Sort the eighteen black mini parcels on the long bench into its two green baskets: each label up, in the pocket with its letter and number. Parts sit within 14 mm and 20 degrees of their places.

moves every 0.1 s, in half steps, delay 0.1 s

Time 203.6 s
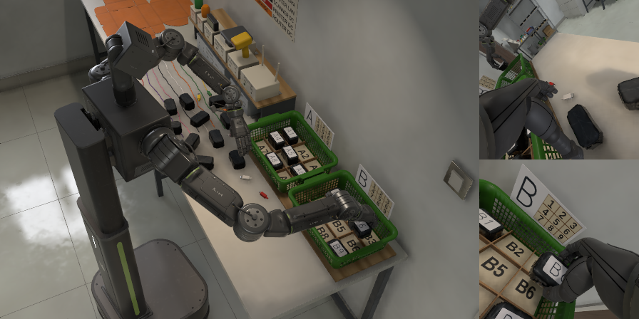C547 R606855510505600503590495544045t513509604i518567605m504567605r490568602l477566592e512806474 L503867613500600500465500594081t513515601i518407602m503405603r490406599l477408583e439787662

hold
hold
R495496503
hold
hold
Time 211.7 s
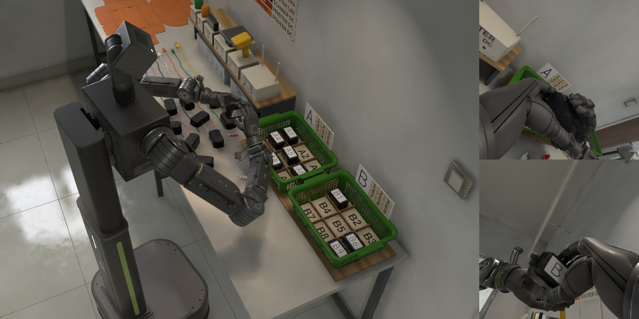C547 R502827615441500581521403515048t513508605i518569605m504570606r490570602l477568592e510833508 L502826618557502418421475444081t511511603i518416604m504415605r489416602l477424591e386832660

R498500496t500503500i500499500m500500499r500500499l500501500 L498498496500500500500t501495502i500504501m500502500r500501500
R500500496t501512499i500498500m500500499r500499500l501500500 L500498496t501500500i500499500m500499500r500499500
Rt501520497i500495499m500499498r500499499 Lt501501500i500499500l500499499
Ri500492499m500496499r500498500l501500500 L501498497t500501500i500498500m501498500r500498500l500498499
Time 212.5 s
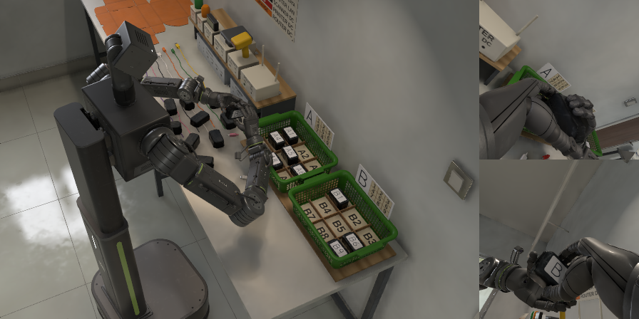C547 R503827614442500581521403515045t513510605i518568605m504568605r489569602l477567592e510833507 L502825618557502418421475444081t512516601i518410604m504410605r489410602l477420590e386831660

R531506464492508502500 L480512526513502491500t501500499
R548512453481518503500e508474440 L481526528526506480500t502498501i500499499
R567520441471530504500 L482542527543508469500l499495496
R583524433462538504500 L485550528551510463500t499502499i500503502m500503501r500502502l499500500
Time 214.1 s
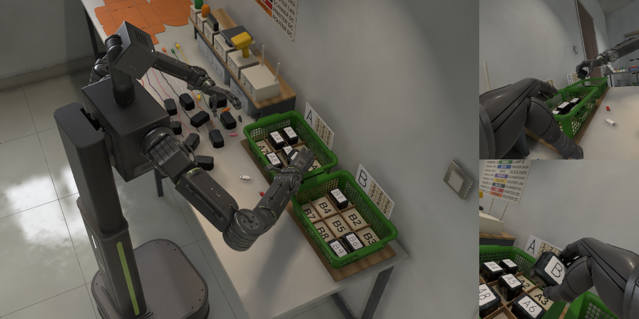C547 R563845568508579560565450557045t513510604i518568605m504568605r489569602l477567592e508802466 L492855648525572436419552527081t513514601i518407602m503407604r489406600l476408583e400801675

R592522404448534513500 L500528552563546504500
R589522401450532512500 L501528551563546504500
R585522403453530513500 L503526550561544505500
R580520405457528513500 L504526547558542504500
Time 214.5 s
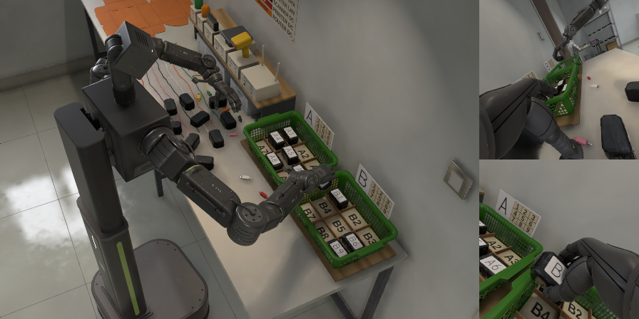C547 R579850550511594531580473554045t513510604i518568605m504568605r489569602l477567592e510798468 L492861658509592463431533565081t513514601i518407602m503407604r489406600l476408583e411795675

R568518418462524513500 L503524541554538504500
R557514431469518509500 L502522535545534504500
R542512450476514506500 L500516527535526502500
R530508462482510505500 L499510521526518502500
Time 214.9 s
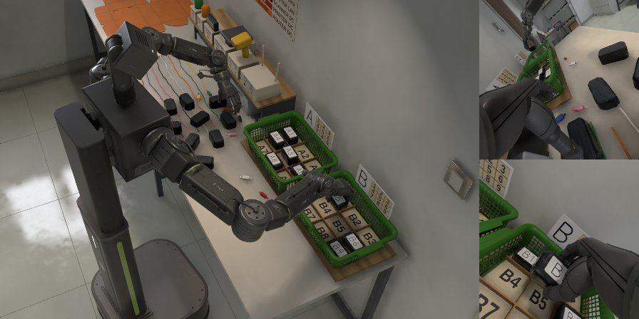C547 R591854535506599509588491546045t513510604i518568605m504568605r489569602l477567592e513799471 L492866666501600491448508585081t513514601i518407602m503407604r489406600l476408583e419792672

hold
R505500493 L497502504507504501500
R500498500
hold
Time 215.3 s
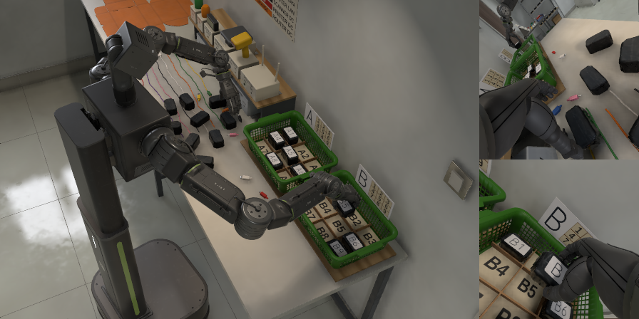C547 R594855531504600503590495544045t513510604i518568605m504568605r489569602l477567592e514800473 L492867669500600500453500588081t513514601i518407602m503407604r489406600l476408583e420791672

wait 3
R496496502
hold
R496496502
R496496502
hold
hold
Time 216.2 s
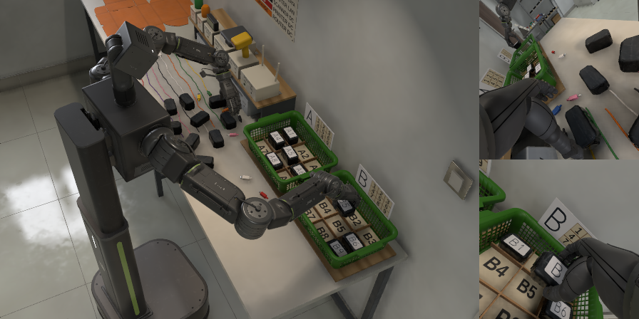C547 R595855532505600503590495544045t513510604i518568605m504568605r489569602l477567592e514800473 L493867669500600500453499588081t513514601i518407602m503407604r489406600l476408583e420791672

hold
R497512499497500499500 L496518500
R497530499 L496540500
R496558500496500497500 L495568498
R498576501495500498500 L497584499
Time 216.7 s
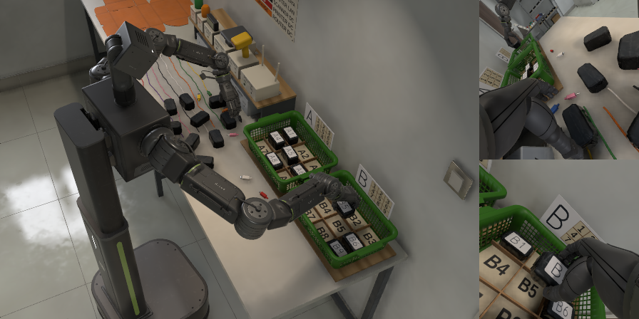C547 R595860531505600501590495544045t513510604i518568605m504568605r489569602l477567592e514802474 L492873669500600500453500588081t513514601i518407602m503407604r489406600l476408583e422795671

R496588502 L496582497
R498588501t498519497i499490499r501497499l501499500 L496566500t500498502i500503502m500503502r500503502l501506504
R496576500 L497540499t500492503i500508503m500509502r500508502l501510506
R496556500499500498500t499515498i499493499m500496499r501498500 L497520499t500488503i500513503m500512501r500512502l501512507
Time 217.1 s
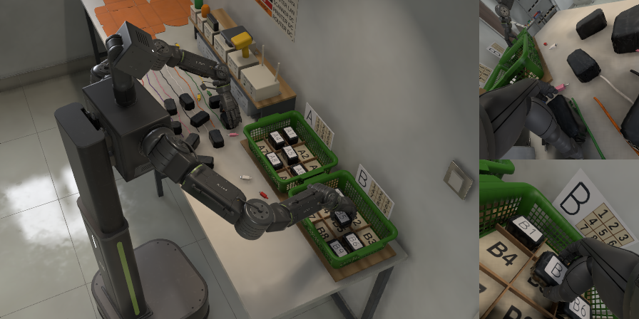C547 R595875532505600499590496544045t512510604i517568605m504568605r490568602l478567592e514809479 L492886669499600500453500589081t513512603i518410604m504410605r489409601l477413586e425803667

R496532500t500505500i500497500m500499500r500499500l500499500 L497506499t500487502i500511502m500512500r500511501
R497514499t501500500i501500500m500501500r499501500l500501500 Lt500501500i499500500m500502500l500506503
R497504499t501499500i501501500m500501500r499501500l500502500 Lt500496501i500503501r500501500l499500500
R496496502t500499500i500502500m500502500r500502500 L496498502t500488503i500507502m500502501r501501500l500499500
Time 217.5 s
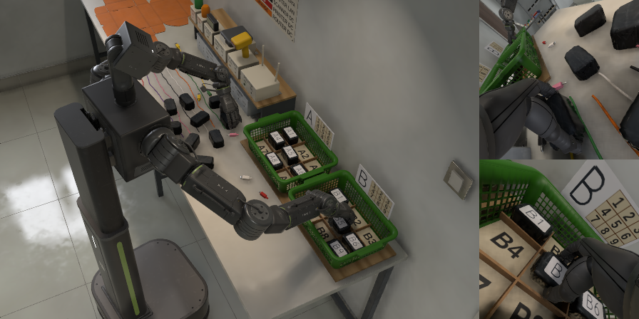C547 R595880531506600499590495544048t513508605i518569605m504569605r489569602l478568592e514811480 L492887668500600500453500588081t513510603i517414605m503416605r489418602l477421590e426804666

R496482502t500498500i500503500m500503500r500503500l500503500 L496484500t500480504i500511503m500504501
R498462501t500497500i500503500m500503500r500504500l500503500 L496466500r500502500
R497436499r500502500l500503500 L497438499497500499500t499479503i500515501m500508500l500502501
R493414504r500501500l500504500 L500414496495498498500
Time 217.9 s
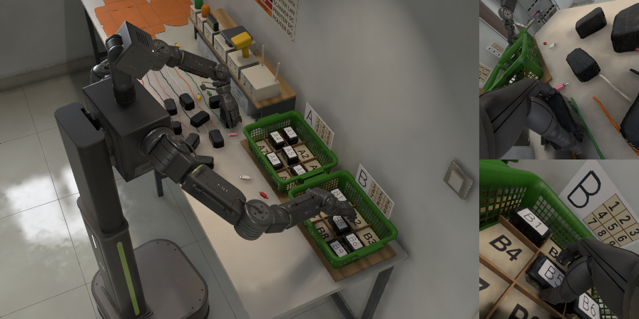C547 R595875532506600499590495544054t513505605i518572605m504572605r489573602l477571592e514808478 L492882669500600500453500588080t513508604i518415605m503416606r489417602l477420590e424800669

R474400520510498502500t499500500 L505388484484490495500i499515501r500503501
R452398542522496500500t500501500 L512370471470482490500t500480503i499512501e464444525
R424414566535494502500 L518358461460476487500
R404432585546494501500t500498500i500503500m500503500r500503500l500503499 L521354458452472486500
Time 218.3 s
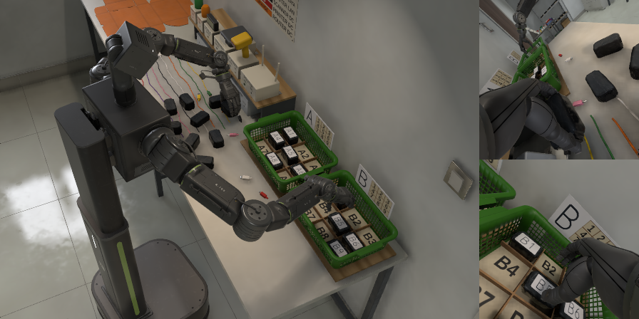C547 R588858538506599509589490545054t513506605i518572605m504573605r489573602l477574592e512801471 L495861664505599487446514583079t513508604i518416605m503416605r489417602l477422591e417790673

R392448596552492505500t500494500i500506500m500506500r500506500l499506498 L521356453448470486500
R389456599556490505500i500506500 L521360449445468485500
R385462601558484508500 L520376443442464487500
R385464599562480511500t500499500 L520398438438462489500
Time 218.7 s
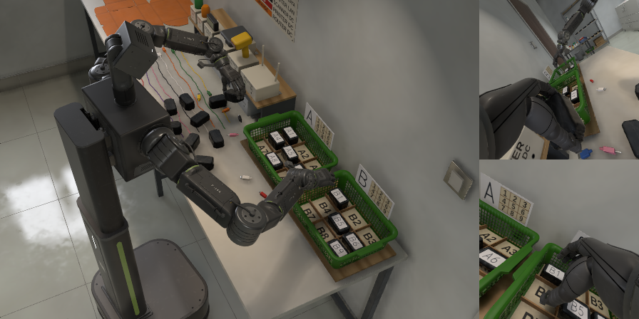C547 R570849556503592540587478545065t513500605i518578605m504578605r489579602l476580590e508798466 L499836654519589459434542562078t513507604i518417605m503416605r489417602l477422591e408786676

R384468598565476514500 L516438434435458491500
R385470595569472516500 L508478433432458494500
R385472595568468519500 L500512435432460499500
R385470595569464521500 L493528438431462501500
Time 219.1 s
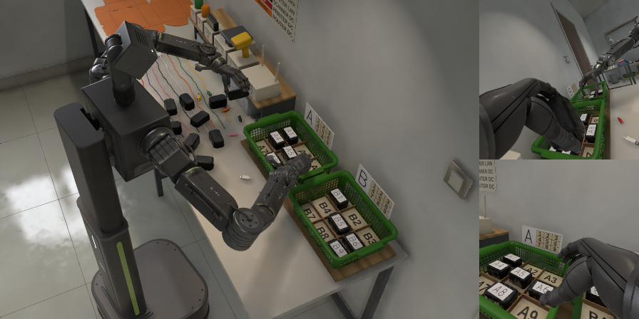C547 R549843574486569571582467547066t513500605i518579605m504578605r489579602l476580590e506804466 L502828642535567435425562524078t513507604i518417605m503416605r489417602l477422591e400794677

R385468595567462522500 L483526444429466502500
R385464595565462521500e513562552 L474516448427470502500
R385462595562462520500e512570563 L465500457428474499500
R388462593558464522500 L462488461428476496500
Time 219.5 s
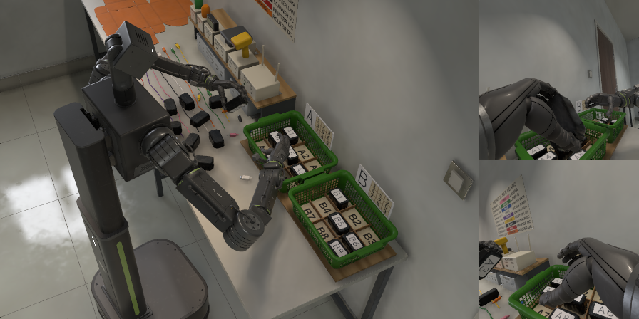C547 R529836591462535586575458551066t513500605i518579605m504578605r489579602l476580590e508814473 L499830632548536420424562483078t513507604i518417605m503416605r489417602l477422591e391811673

R399464583552468518500 L464482469436480497500
R415468570544472516500 L467480474445484497500
R435476553533478512500 L474482480458488497500t498481503i499513502r501502500
R455482539522484509500 L481486485469492496500
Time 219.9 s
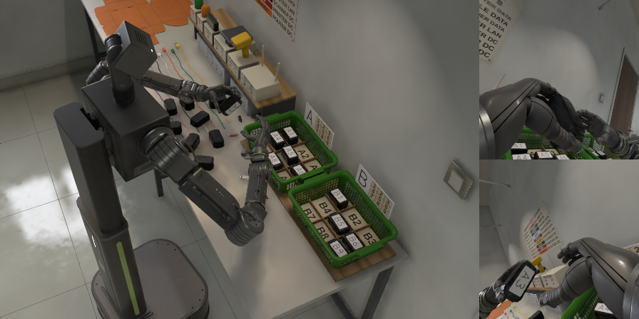C547 R513830604445506583571451551066t513500605i518579605m504578605r489579602l476580590e509825486 L494826627557507418428553455078t513507604i518417605m503416605r489417602l477422591e382822666

R473490523512492505500 L488492490
R488494508505496502500
R496498500 L496498497497500499500t501481503
L499498498
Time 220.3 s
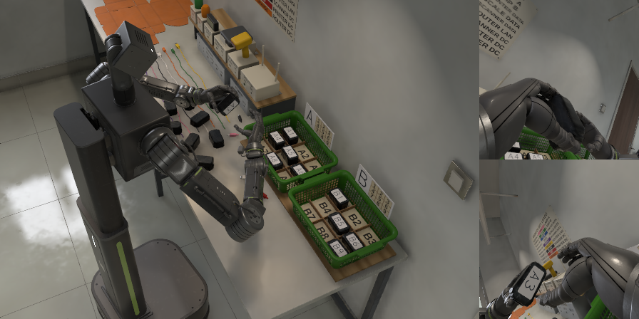C547 R510828607441500581570450551066t513500605i518579605m504578605r489579602l476580590e509827489 L493825626559500419430550449079t511508604i518417605m503416605r489417602l477422591e380825664

hold
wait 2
R498500496
hold
hold
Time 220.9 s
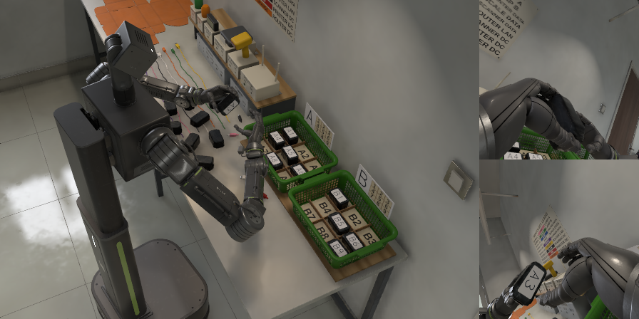C547 R510828607441500581570450551066t513500605i518579605m504578605r489579602l476580590e509827489 L493825626559500419430550449078t512507604i518417605m503416605r489417602l477422591e380825664

R499500498
hold
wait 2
R497498499496500506500t500502500i500498500m500499500r500499500l500499500 L498500496504500494500
R496498500492500511500t500508501i500495501m500498500 L500500491507500487500
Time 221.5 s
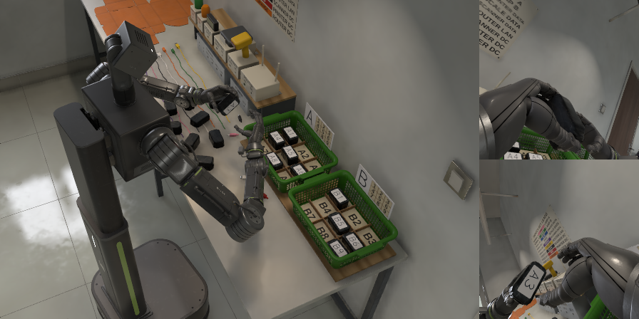C547 R510829607441500581570451551065t513500605i518578605m504578605r489579602l476580590e509827489 L493825626559500419430551449078t512507604i518417605m503416605r489417602l477422591e380825664

R494496501487500518500t500502500i500498500m500499500 L503502487513500478500e523510497
R492496502483500524500t500499500i500501500l501499501 L507502483519500468500
R490494503476500532500l501498501 L510504479526500458500
R489492505471500540500 L511506477529500451500
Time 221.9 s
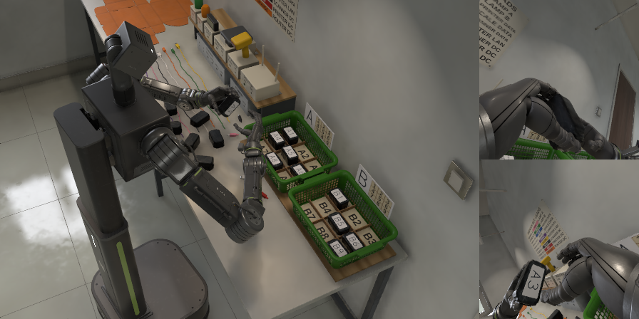C547 R509828607441500581576467555062t512502605i518577605m504577605r489578602l477578590e508827487 L494825624558498419441567456078t512507604i518417605m503416605r489417602l477422591e385828663

R488492506467500546500l500501500 L511506474531500446500
R487492505465500549500 L511506474531500446500t501482503m501508500
R487492505465500549500 L510504475529502451500
R485492505467500546500 L508504480526502458500
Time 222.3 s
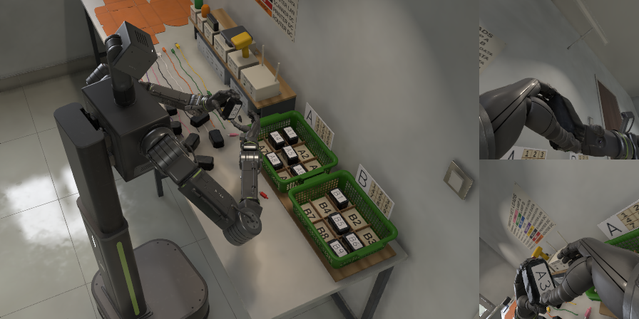C547 R507827609441500581581502559063t512501605i518578605m504577605r489578602l477579590e506829486 L496826620557495418466589471078t513507604i518417605m503417605r489417602l477422591e395833659

R482494514473500536500 L505502484519500468500
R478494523480500526500 L503502489513500478500
R476496528489500514500 L501500493
R476498528t500501500i500498500m500497500r500497500l500498501 L499500498504500495500
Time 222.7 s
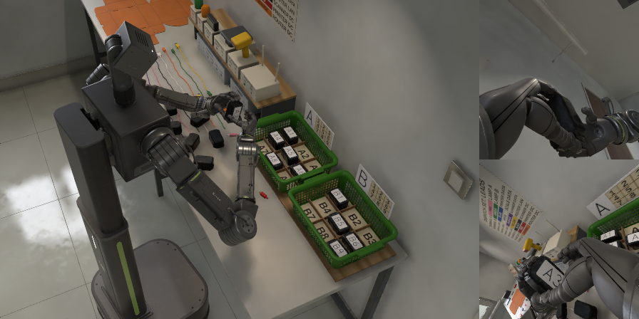C547 R504826612441500581578525557063t513501605i518578605m504577605r489578602l477579590e503835490 L497827617556494417481596480078t513507604i518417605m503417605r489417602l477422591e400834658

R483498520t500507500i500492500m500492500r500491500l500492502 L499498498
R488498511t500510500i500488500m500488500r500488500l500488501
Rt500510500i500488500m500488500r500488500l500489501
Rt500509500i500488500m500488500r500488500l500489500 Lt500487502i499509501m500506500
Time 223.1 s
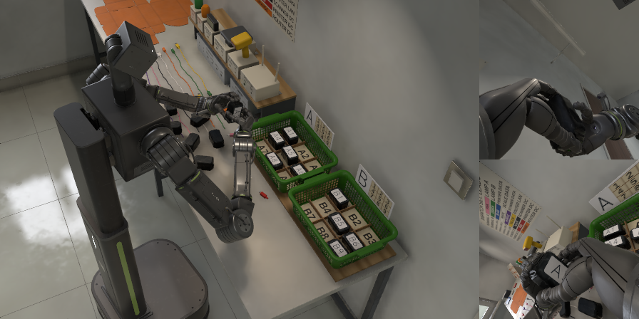C547 R502826615441500581578526557046t513509605i518568605m504567605r489567602l477567592e501838493 L497827617556494417481596481078t514507604i518417605m504417605r489417602l477422591e400834658

R499500498t500499500i500499500m500500499r501500500l500496500 L499498498t499496501i500503501m500502500r500501500
R498500496t500507499i500498499m500500499r500499500 L501498497t498500500i500499500m500499500r500499500
R498498496t500516498i500496499m500499499r500499499l500501500 Lt498501499i500499500m500498500r500498500l500499499
Rt501519497i500492499m500496499 Lt498501499i500498500m500498500r500497500l500498499
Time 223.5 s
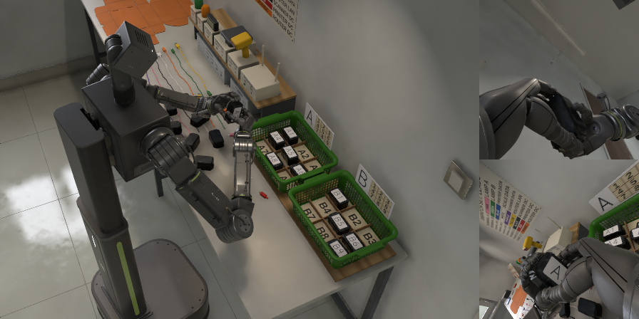C547 R502826614441500581578526557045t513510605i518567605m503567605r489566602l477565592e501837493 L498827617556494417481596480081t514510604i518415605m504415605r489417602l477422591e400834658

Lt498502498i500498500m500497500r500497500l500497499
R500498496t500519497i499488499m500492499 L497500499t499506497i500494499m500493499r500492499l499492497
R507498487 L489500510t500508496i500491496m500491497r500490497l500491495
R518500477497500499500 L482504518501500502500t500505498l500490494
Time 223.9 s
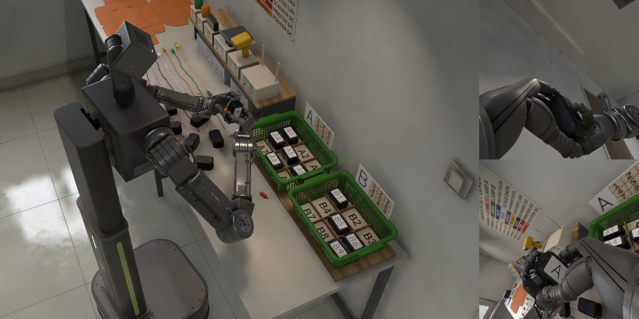C547 R503826614441500581578526557043t513510605i517567606m503566605r489566602l477565592e501837492 L497827617556494417481596480081t513514601i518409603m503409604r489409601l477418589e400834658

R536508477489502488500 L480512513509496513500t500501500m500496498
R552516483479504477500 L479524499520492526500i500499499l499494496
R569526490468506464500 L482536482531490538500
R582530494460508457500 L482544473538488548500t500497502i500503502m500503502r500503502l499498499
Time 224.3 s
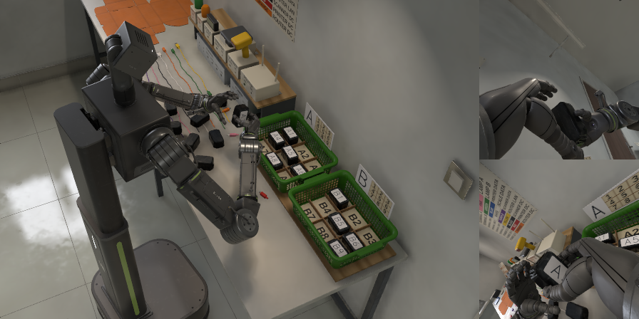C547 R511829611443515581582522553043t513510605i517566606m503566605r489566602l477565592e506830489 L494831618559510420469594489081t513515601i518406601m503405602r489405599l478413586e393831661

R593536493455510451500 L480550470543486554500t500497501i500501500m500501500l499498499
R599536492453510448500t498519497 L477552469545484558500t500491503i499504502m500503501
R604538488450510447500 L473554469545482558500t500497501i500501501m500501500
R606538484450508447500 L468558469545480558500t500493502i500504502m500502501
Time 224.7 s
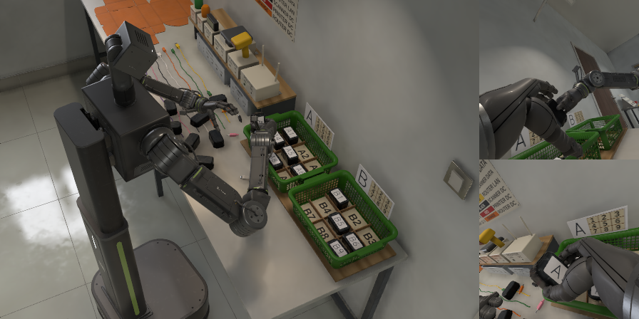C547 R529837609458552574589509544043t512510605i517566606m503566605r489566602l477565592e513824493 L491842613556549433439579507081t513509603i518408603m503408603r489408601l477411585e386822667

R609538480449508448500 L462558470546478555500t500488503i500507502m500503501
R609536476447506449500 L457558473548476554500t500501500i500502501m500499500
R609534476445506449500 L453556474548478554500t500498500i500503501m500501500
R606532475446506451500e527472544 L452554477548480554500t500506499i500500501m500503501r500504501l500502501
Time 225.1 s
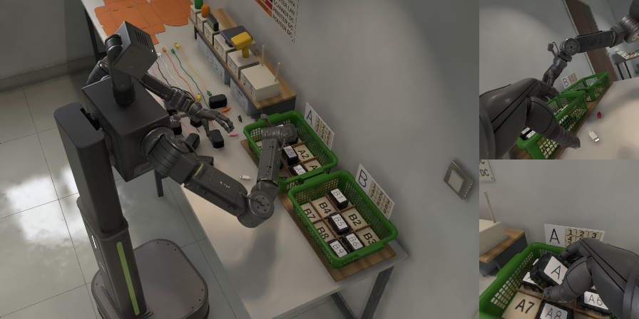C547 R549845605482582554592494540043t512510605i517566606m503566605r489566602l477565592e518819499 L484853609541581458415551515081t513506604i518412604m503409604r489408601l477411585e386814671

R603532477445506454500 L451552478548482554500t500506498i500498499m500500501r500501500l499500500
R596530478448506455500 L451550478547482552500l500499500
R584524480453506461500 L454544481542484548500m500498500
R568520483460504466500 L460536482536488540500
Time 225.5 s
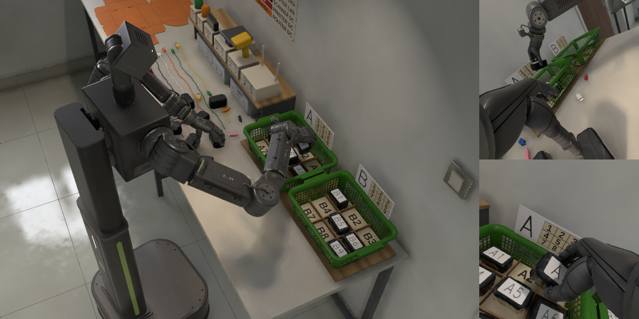C547 R568851600507596526590483541043t512510605i517566606m503566605r489566602l477565592e521816507 L475863606516598486403518514081t513512602i518410604m503409605r489409602l477411585e396813672

R552514487469502475500 L469526487527492531500t500501500
R536510491477502481500 L479518490521494523500
L488510495512496514500
R505502497 L494504496
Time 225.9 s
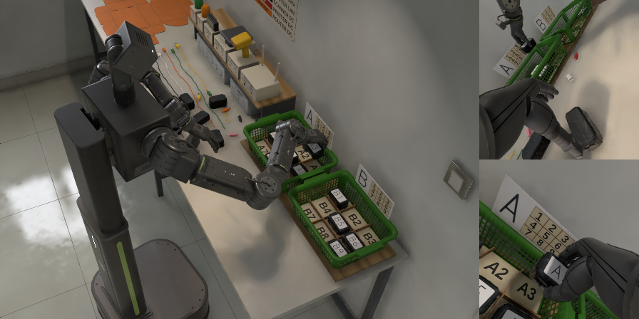C547 R576854598519598510588478542043t512510605i517566606m503566605r489566602l477565592e522815511 L470867605501600500401501511081t513512603i518410603m503409605r489409601l477412586e404815670

hold
hold
hold
R499512503 L499518498
R502532504498498501500 L499536498
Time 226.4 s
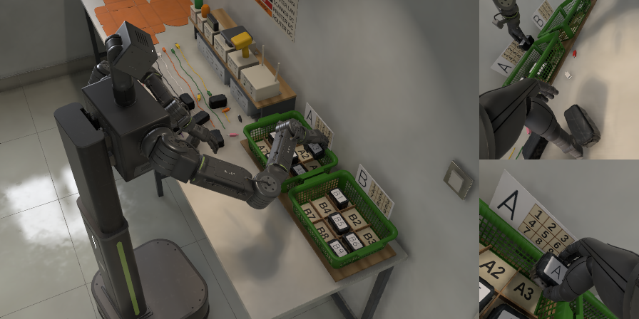C547 R576854598520597510588478542043t512510605i517566606m503566605r489566602l477565592e522815512 L470867605500600500401500510081t513513602i518410603m503409605r489409601l477412586e404816670

R505558506498496501500 L498562496
R508578507498496501500 L499576498
R507590505498496501500 L499574498
R504590503e485528528 L497560499t500496502i500501501m500504501r500502501l500503502
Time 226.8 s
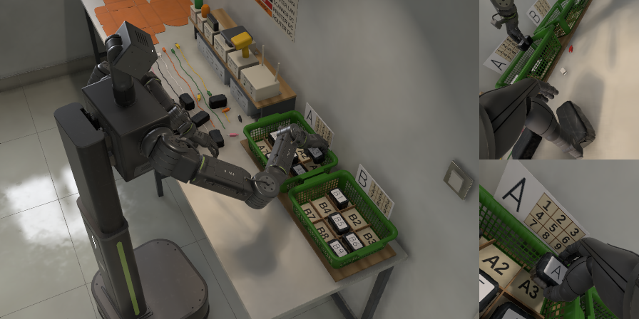C547 R578865599519598509587479544043t512510605i517566606m503566605r489566602l477565592e520820515 L470878604500600500401500511081t513513602i518410603m503409605r489409601l477412586e403821667

R500576500e487522522 L497538499t500490502i500507502m500509501r500508501l500507504
R498558501t500514498i501492499m500495499r500499500 L497520499t500488502i500511502m500512501r500511501l500510505
R497534499t500505500i500497500m500498500 Lt500488501i500510501m500511500r500512500l500510504
R497518499t500499500i500501500m500501500r500501500l500501500 L497502499500498500500t500498501i500501501m500502500r500506500l500509503
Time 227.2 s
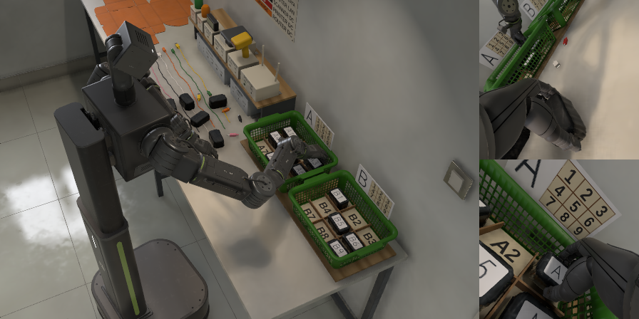C547 R578878599519598509587479545044t512510605i518566606m503566605r489566602l477565592e518823518 L470885604500600500401500510076t513505604i518417605m503417606r489418602l477420590e402823666

Rt500499500i499502500m500502500l500502500 L497500499t500491502i500502501m500499500r501500500l500499499
R497496499t500499500i500502500m500502500r500503500l500503500 L497498499t500482502i500506501m500501500r501501500
R496480497t500498500i500503500m500503500r500503500l500503500 L497484499t500476502i499512502m500503500
R494460496t500496500i500504500m500504500r500504500l500504500 L500466500t501478501m500505500r500502500
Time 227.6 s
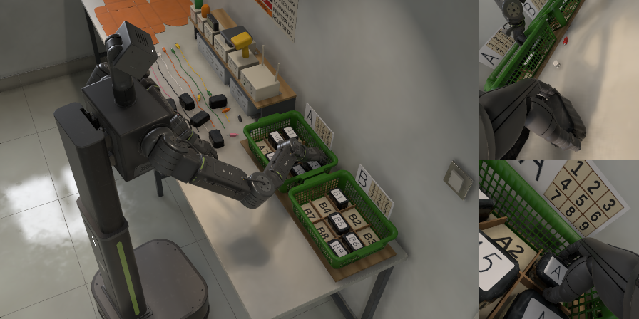C547 R578879599519598509587479545048t512507605i517568606m503568606r489568602l477567592e518823518 L470885604500600500400500510075t513504605i518417605m503416605r489418602l477422590e402823666

R490432494r500503500l500504500 L502436499499500498500t500480501i499510502r500503500e508472516
R482408496503498501500t500499500l500504500 L504412503495500496500m500506500e506458524
R462388499520492503500t500502500l500503500 L513388507479498486500t500481501e482446531
R437382509540486509500 L523372515465494475500r501504501e456440536
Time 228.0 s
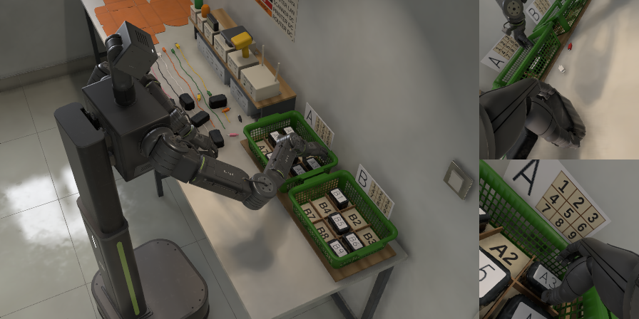C547 R576867599519598510586479545054t512505605i517572606m503571606r489571602l476572592e520819512 L471873605501600498400502509074t513503605i518416605m503417605r489418602l477421590e402817669

R414390517558480513500i501500500r501501500 L534360523451492465500e434438534
R403404520569476516500t500497500i501504500m500505500r501505500l501504499 L539360527444492461500
R396422521574472518500t500494500i500507500m500507500r500508500l500506498 L541372531439492459500r500503500
R396438520575470520500 L541392535434492459500
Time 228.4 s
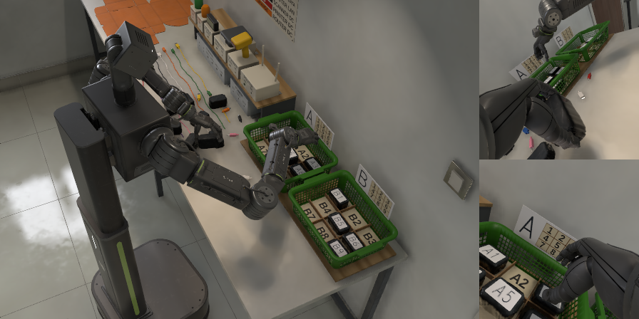C547 R562848603509589544583469546056t512505605i518574606m503574606r490574602l477576591e518819498 L478849608522593471403523501074t513503605i518416605m503417605r489418602l477421590e390807674

R391456515573466524500l500503499 L541428542431492461500
R388470510571462524500r500501500 L537458546430492464500
R386476506570460527500 L532476549430494464500
R386476502568458528500 L528480551430496464500
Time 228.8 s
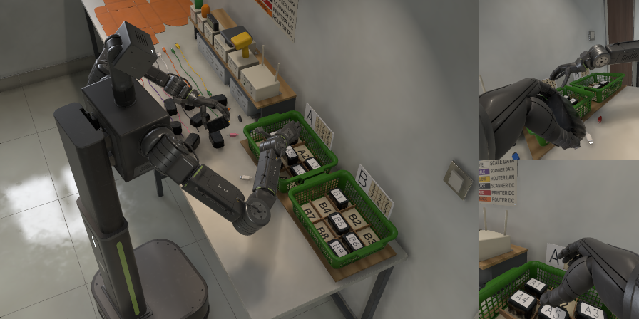C547 R542840607486563577578459547065t512500605i517579606m503578606r489579602l477580590e511825489 L486836614542567439410541484074t513503605i518416605m503417605r489418602l477421590e380810672

R387472499565456530500 L523476549432496463500
R391468497562456529500 L519472546436494463500
R400468497557460527500e489516505 L516470541442492466500
R412470495549466525500 L513470534451492471500
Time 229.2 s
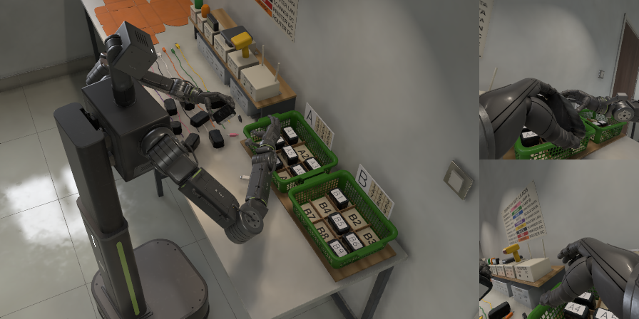C547 R522834607457526587573454550066t512500605i517579606m503578606r489579602l477580590e507827487 L490830622554528421421549464074t513503605i518416605m503417605r489418602l477421590e378822666

R433478496537472519500 L510474524461494477500
R451482496527480513500 L506482517471496483500
R472490498515488508500 L505490509484498490500
R486494498 Lt499481501r501504501
